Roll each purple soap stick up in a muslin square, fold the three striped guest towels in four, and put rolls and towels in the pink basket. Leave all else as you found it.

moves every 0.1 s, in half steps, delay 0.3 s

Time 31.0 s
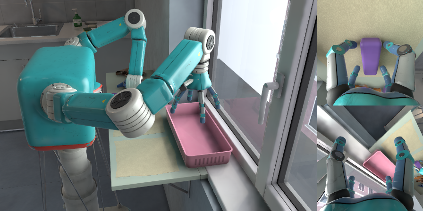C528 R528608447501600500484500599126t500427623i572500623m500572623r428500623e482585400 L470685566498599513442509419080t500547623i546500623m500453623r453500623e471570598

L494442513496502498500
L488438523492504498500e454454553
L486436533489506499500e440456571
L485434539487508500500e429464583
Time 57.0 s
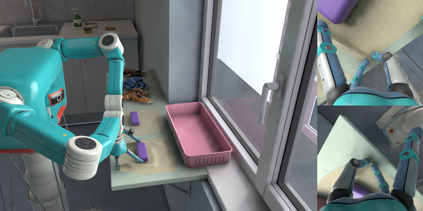C528 R458689477500600500484500599005t500493623i594500611m500511623r406500611e447623406 L454689510500600500517499401008t500510623i597500608m500489623r407500612e446594569

R498506499m500496501 Lt500495500m500500499
Rm500497501 L498504499t500494499m500499499
Rt500503499m500496498 Lt500497499m500503499
Rt500512494i500500499m500485490r500500499 Lt500491494i497500502m500516492r498500498
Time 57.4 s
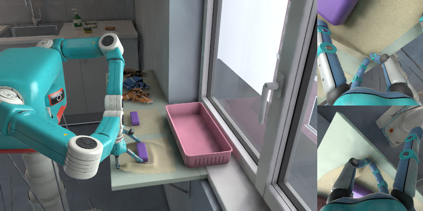C528 R458689478500600500484500599001t500491622i594500611m500506622r406500611e447623407 L454688509500600500517500401003t500506624i597500608m500490624r407500612e446594569

Rt500520487i497500502m500475479r503500502 Lt500484487i495500504m500528482r501500500
Rt500521485i495500504m500472476r505500504 Lt500479483i495500504m500533475r503500502
Ri495500504r505500504 Li495500504m500531476r504500503
Rt500521486i497500502r503500502 Li495500504r503500502
Ri498500501r502500501 Li495500504
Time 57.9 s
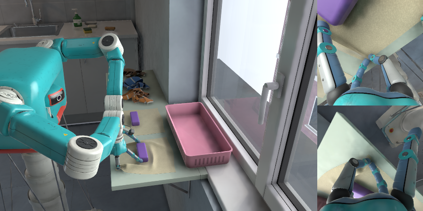C528 R458690478500600500484500599000t500492622i590500614m500504622r410500613e447623407 L454689509500600500517500401000t500504623i594500610m500491623r410500614e446594568

Lt500480485i494500504r501500500
Ri497500502r503500502 Li494500504
Ri495500503r505500503 Li494500504
Lt500483487i494500503
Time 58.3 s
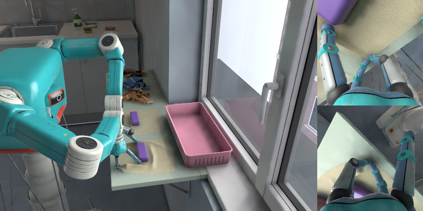C528 R458690478500600500484500599000t500492622i585500617m500504622r415500617e447623407 L454689509500600500517500401000t500502621i588500615m500492623r416500618e446594568

Ri497500501r503500501 Li494500503
Ri498500501r502500501 Li495500503
Ri498500501r502500501 L497500501i495500502
R496500496i496500502r504500502 L496496500
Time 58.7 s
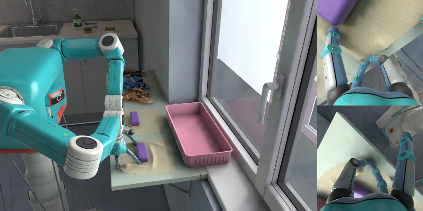C528 R458690478500600500484500599000t500492622i581500620m500504622r419500620e447623407 L454689509500600500517500401000t500501620i581500619m500493623r419500620e446594569

R493496496i497500501r503500501 L493492501
R491490496 L491486500
R489484495i498500501r502500501 L489484499
R487482496 L485484499
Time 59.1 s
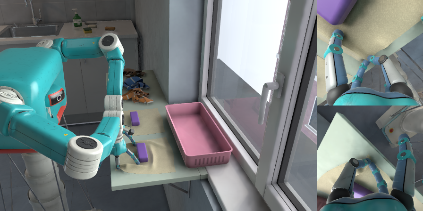C528 R457689477500600500484500599000t500492622i578500621m500504622r422500621e447623406 L454688509500600500517500401000t500501621i575500622m500493623r419500620e446594569

R484484496 L482486500
R482486496 L482488500
R482490496 L481490497
R480492495 L481490497
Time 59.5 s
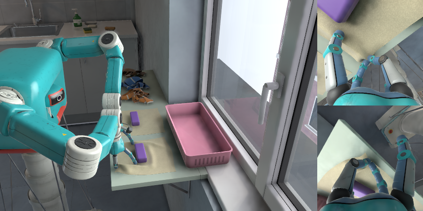C528 R456687476500600500484500599000t500492623i576500622m500504622r424500622e447622405 L451686509500600500517500401000t500501621i575500622m500493623r419500620e445591569

R479492494 L479492498
R478492496 L479492498
R479492496 L479492498
R480492495 L480494499
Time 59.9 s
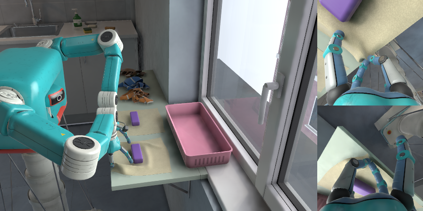C528 R451685475500600500484500599000t500492623i576500622m500504622r424500622e446621403 L447684509500600500517500401000t500501621i575500622m500493623r419500620e445589568

R480492495 L480494499
R480492495 L479492498
R480492495 L480492499e495486488
R485494495 L484494501502500501500e496488491
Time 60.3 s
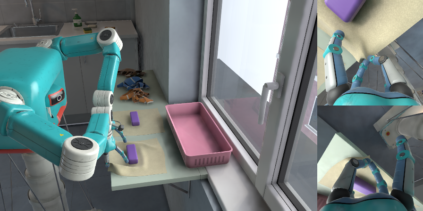C528 R447684474500600500484500599000t500492623i576500622m500504622r424500622e445621402 L443683509500600500517500401000t500501621i575500622m500493623r419500620e444587568

R490496497 L488496501e499498497
L494496499
hold
hold
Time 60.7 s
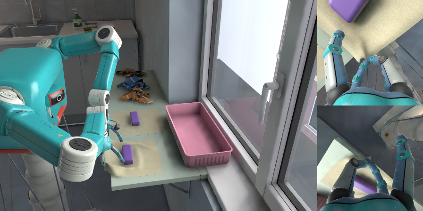C528 R444683473500600500484500599000t500492623i576500622m500504622r424500622e445620401 L439682508500600500517500401000t500501621i575500622m500493623r419500620e444585566

R502490501 L502492501
R506484501 L507486504
R513478502 L512480504
R516474504 L514476503
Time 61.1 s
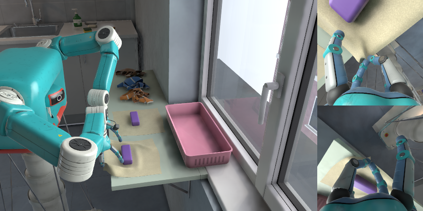C528 R444682474500600500484500599000t500492623i576500622m500504622r424500622e445620401 L439681508500600500517500401000t500501621i575500622m500493623r419500620e444585566

R518472504 L519472503
R519474503 L519474503
R521476504 L521476504
R522478504 L522478504
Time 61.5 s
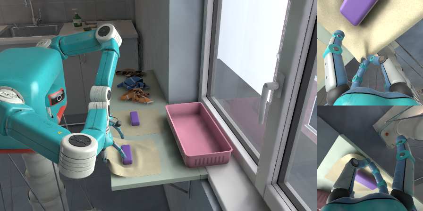C528 R447677474500600500484500599000t500492623i576500622m500504622r424500622e446617402 L443677509500600500517500401000t500501621i575500622m500493623r419500620e443583569

R522480504 L522480504
R525480504 L525482504
R527484504 L525484504
R527486504 L527486504
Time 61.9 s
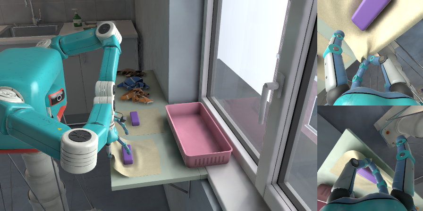C528 R452673475500600500483500599000t500492623i576500622m500504622r424500622e447614403 L448672510500600500517500401000t500501621i575500622m500493623r419500620e443582572

R527488504 L529490505
R529492505 L529492505
R529496505 L529494505498500499500
R529498505 L530498504
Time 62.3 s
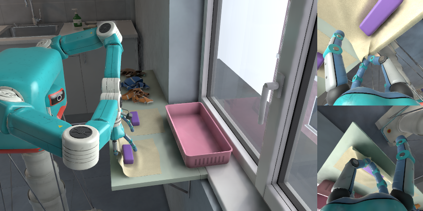C528 R459670476500600500484500599000t500492623i576500622m500504622r424500622e448612404 L454670511500600500517500401000t500501621i575500622m500493623r419500620e444582574

R529502505 L530502504
R527506504 L527506504
R525510504 L524510505
R522514504 L522514504
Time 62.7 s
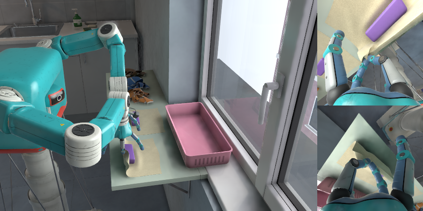C528 R465670477500600500484500599000t500492623i576500622m500504622r424500622e449612406 L460670512500600500517500401000t500501621i575500622m500493623r419500620e444583575

R521518504 L521518502
R519520503 L519520503
R516522504 L516522504
R513524504 L513524502
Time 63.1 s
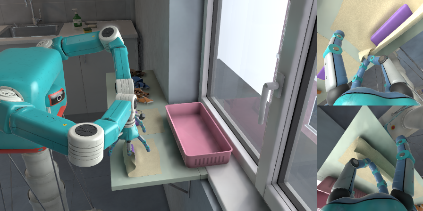C528 R470673478500600500483500599000t500492623i576500622m500504622r424500622e450614409 L466673513500600500517500401000t500501621i575500622m500493623r419500620e445587575

R508526502 L508526502
R504526500 L504526500
R500520500e501504503 L500520500
R498512499 L497512501
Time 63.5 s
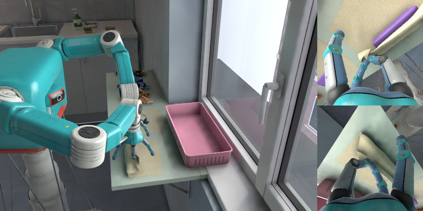C528 R474680479500600500483500599000t500492623i576500622m500504622r424500622e450618411 L470679514500600500517500401000t500501621i575500622m500493623r419500620e446593574

R498504499 L497506501
hold
hold
hold
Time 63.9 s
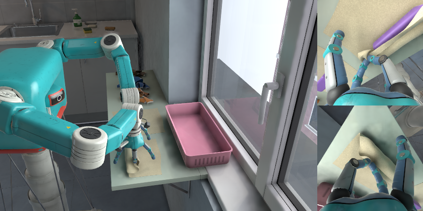C528 R475683479500600500483500599000t500492623i576500622m500504622r424500622e450619411 L470683514500600500517500401000t500500620i575500622m500492623r419500620e446596573

hold
R500500500 L502498501
R504500500 L505498503
R508500502 L508498502
R510500503 L510496503
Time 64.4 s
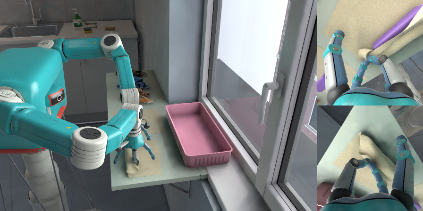C528 R475683479500600500483500599000t500492623i576500622m500504622r424500622e450619411 L470683514500600500517500401000t500500620i575500622m500492623r419500620e446596573

R511498501 L510498503
R511498501 L512498504
R508498502 L508498502
R504498500 L504498500
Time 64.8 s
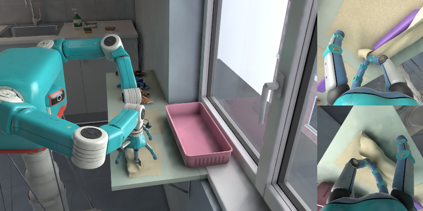C528 R477684479500600500483500599000t500492623i576500622m500504622r424500622e451619412 L472683514500600500517500401000t500500620i575500622m500492623r419500620e446597573

R503498499
hold
hold
hold
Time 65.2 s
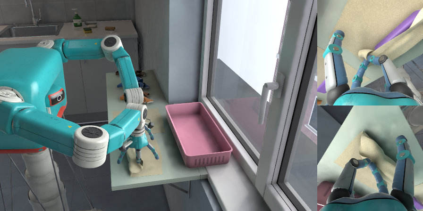C528 R478684479500600500483500599000t500492623i576500622m500504622r424500622e451619413 L474683514500600500517500401000t500500620i575500622m500492623r419500620e446597573

Rt500518487i502500499m500476480r498500499 Lt500487489i502500499m500526479r495500497
Rt500505495i510500495m500492492r490500495 Lt500501497i510500495m500511491r494500496
Rt500490500i512500493m500512500r488500493 Lt500517502i517500490m500491499r489500492
Rt500484501i516500489m500520501r484500489 Lt500523503m500483501r492500494
Rt500482502i513500491m500523503r488500491 Lt500523503i511500492m500481501r493500495
Rt500490501i510500492m500520503r490500492 Lt500519503i507500495m500486502r495500496
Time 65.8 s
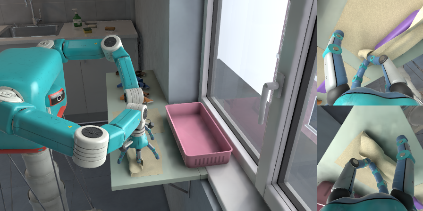C528 R479684479500600500483500599000t500492622i581500620m500505621r419500620e451619413 L474683514500600500517500401000t500503620i580500619m500493622r416500618e446597573

Rm500519504 Lt500517504m500494501
Rm500519505 L500498496t500516504i503500498m500499500r497500497
Rm500517505 Lt500514504i501500499r497500497
Rt500501500m500516505 Lt500513504m500501500r496500497
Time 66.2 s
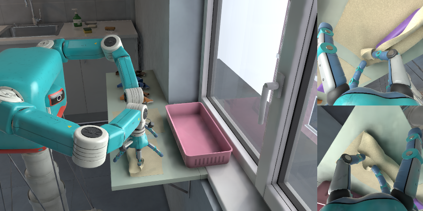C528 R479683479500600500484500599028t500475623i594500610m500517619r406500610e451619413 L474683515500600500517500401030t500519620i594500610m500476623r410500614e446597573

Rm500515505 Lr496500497
Rm500514505
Rm500514505 Lr497500497
Rm500513505 Lt500511504r497500497
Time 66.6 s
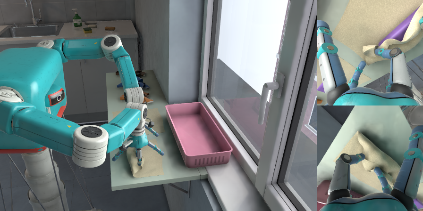C528 R479683479500600500484500599035t500476623i596500609m500524621r404500609e451618413 L474683515500600500517500401036t500525622i596500609m500476623r409500613e447597573

R497504501m500513505 L500498496r497500497
R502498501m500513505 L502492496r498500498
R504490500m500512505 L505486498t500510503e499488497
R507482499 L506476501t500507502
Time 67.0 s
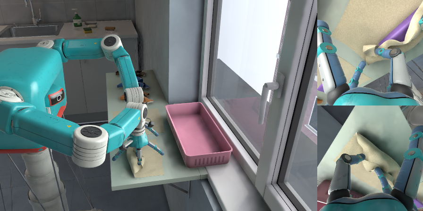C528 R479682479500600501484500599036t500476623i596500608m500526622r404500608e451618413 L474682515500600500517500401036t500525623i596500609m500476623r407500612e446597574

R505472498m500504502 L506468505t500503501r498500498
R501462498m500493498 L504464509t500494499r498500498
R498456495m500489497 L501456512t500491498r498500498
R495450493m500489496 L497450514t500491498
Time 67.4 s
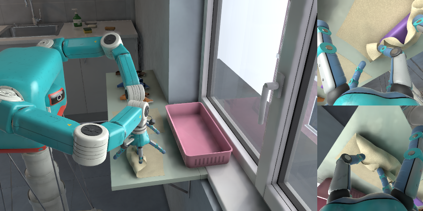C528 R480679479500600500483500599047t500476623i596500608m500536627r404500608e451616413 L476678516500600500517500401045t500534626i596500609m500476623r409500613e446594574

R491452491 L497452514t500495498
R490462493 L496462512r496500497
R494474495 L496474507
hold
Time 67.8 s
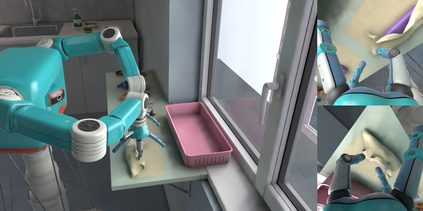C528 R480669477500600500484500599036t500476623i596500608m500526623r404500608e451611411 L476669519500600500517500401036t500525624i596500609m500476623r410500614e445587578

Lr497500497
Lr497500497
Lr497500497
Lr498500498
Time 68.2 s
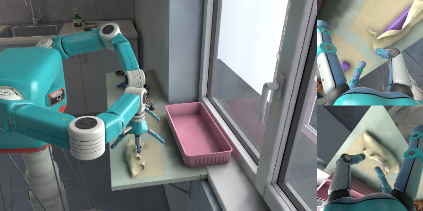C528 R479666477500600500484500599035t500476623i596500608m500525623r404500608e451609410 L476666520500600500517500401035t500524623i596500609m500476623r407500611e445585580

Rt500496500m500503500
R496498503 L498498504500492500500
R496498504 L496496509500484500500r498500498
R493498505 L495496515501474498500r498500498
R492496507 L494496517501468498500r498500498
R492498507 L491496518500464500500
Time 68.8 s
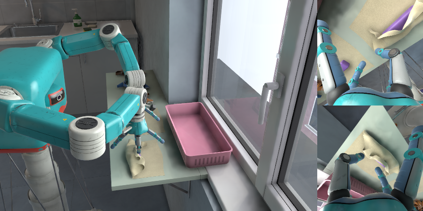C528 R479666477500600500483500599041t500472623i596500608m500527623r404500608e451610410 L475666521500600500523500403035t500524623i596500609m500476623r409500613e445585580

R492498507 L491496518500464500500
R490498506 L493496519500464500500r496500497
R490498506 L494496517500464500500
R492498507 L493496519500464500500
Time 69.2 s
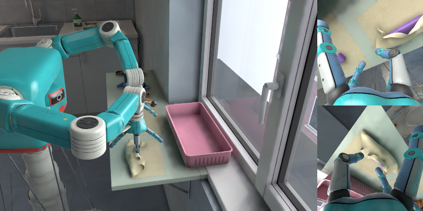C528 R477666479500600500484500599042t500472623i596500608m500527623r404500608e451610411 L474665524500600500547500412035t500524623i596500609m500476623r410500614e444582583

R492498507 L491496518500464500500r497500497
R492498507 L491498518502464501500r497500497
R492498507 L493498519502466501500r497500497e493484505
R492498507 L494496517500464500500r498500498
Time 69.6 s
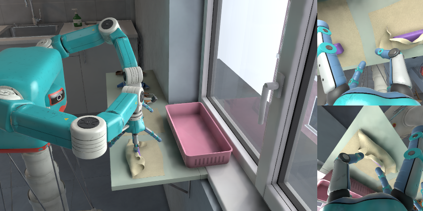C528 R476667480500600500484500599042t500472623i596500608m500527623r404500608e452610412 L473665528501600500570499428035t500524623i596500609m500476623r407500611e443580587

R491498509 L492496516500464500500
R491498509 L492496516500464500500
R491500509 L494498517500466500500r498500498
R491500509 L494498517500466500500r498500498
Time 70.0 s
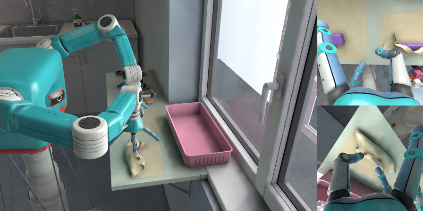C528 R474667482500600500484500599042t500472623i596500608m500527623r404500608e452611413 L471665532500600500587500450035t500524623i596500609m500476623r408500612e442576588

R493500510 L494498517500464500500r498500498
R493498510 L494498517502464501500
R493498510 L496498518502464501500
R493500510 L495498515500464500500r496500497
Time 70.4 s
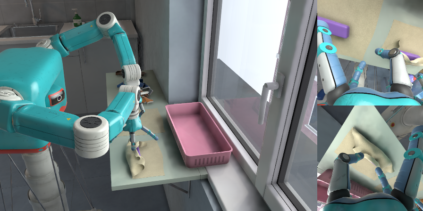C528 R473667484500600500483500599042t500472623i596500608m500527623r404500608e453611415 L470665536500600499597500476035t500524623i596500609m500476623r410500614e441574590

R493502510 L495498515500464500500
R493500510 L494498517501464498500
R493500510 L496500516501466498500r497500497
R492500512 L495500515500466500500r497500497
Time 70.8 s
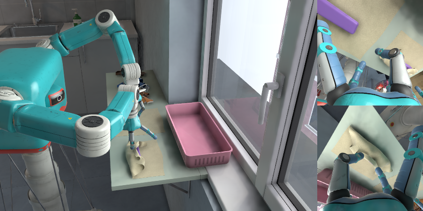C528 R471668487500600500484500599042t500472623i596500608m500527623r404500608e453612416 L470665540500600500600500503035t500524623i596500609m500476623r408500613e439572592

R492502512 L495500515500464500500r497500497
R494502513 L496500516500464500500r498500498
R494500513 L496500516502464501500
R494500513 L496498513500464500500
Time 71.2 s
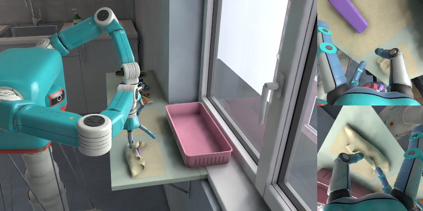C528 R470669489500600500483500599042t500472623i596500608m500527623r404500608e454613418 L469666543501600500595500530035t500524623i596500609m500476623r407500612e438569593

R492502512 L495500515500466500500r498500498
R492502512 L496500516500464500500r498500498
R492500512 L496500516500464500500r498500498
R494500513 L495500515502464501500
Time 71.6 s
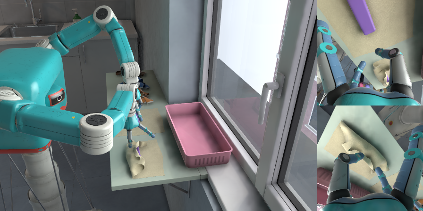C528 R469670492500600500484500599042t500472623i596500608m500527623r404500608e455613421 L468667547500600500583500555035t500524623i596500609m500476623r409500613e437567594

R494500513 L495500515502466501500
R495500511 L496498512500472500500r496500497
R495500506 L498498508500480500500
L498498504
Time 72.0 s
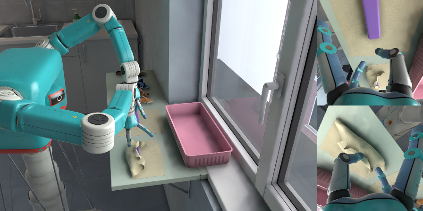C528 R468670495500600500484500599042t500472623i596500608m500527623r404500608e455614423 L468667550500600500565500576035t500524623i596500609m500476623r410500614e436566594

Lr497500497
Lr497500497
Lr497500497
R500498500 Lr498500498
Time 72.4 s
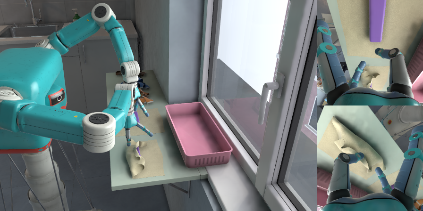C528 R467671496500600500483500599042t500472623i596500608m500527623r404500608e455614424 L468667551500600500558500581035t500524623i596500609m500476623r407500612e436565594

R500504500
R500510500
R500518500 Lr496500496
R502524501
R502524501
R502522501
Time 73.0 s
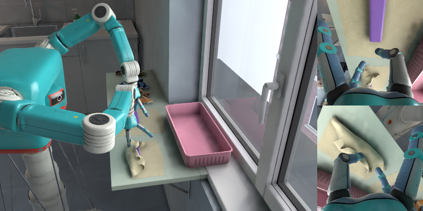C528 R468673495500600500484500599042t500472623i596500608m500527623r404500608e455616424 L468667551500600500558500581035t500524623i596500609m500476623r408500613e436565594

R502518501e500504504
R504512502
R504508502
R504508502
